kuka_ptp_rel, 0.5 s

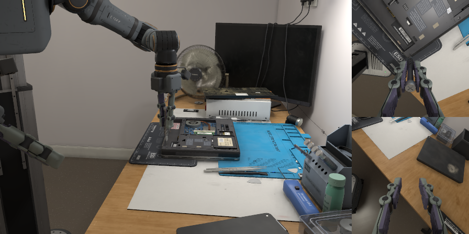R joints 32 1 84 47 -98 -82, 598 -59 204, 17 71 -68, 97 0 25, 36. L joints -12 63 122 61 -93 128, 372 355 122, 0 0 -100, 98 18 0, 13. Torso joints 712. Camera 1118 -200 427, -75 59 -30, 62 78 0

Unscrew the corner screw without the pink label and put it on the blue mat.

R: PTP_REL {A1 -0.03, A2 0.03, A3 0.05, A4 0.03, A5 0.00, A6 0.01}
L: PTP_REL {A1 0.08, A2 -0.26, A3 -0.04, A4 -0.02, A5 -0.23, A6 -60.06}
L: GRIP(0.0)
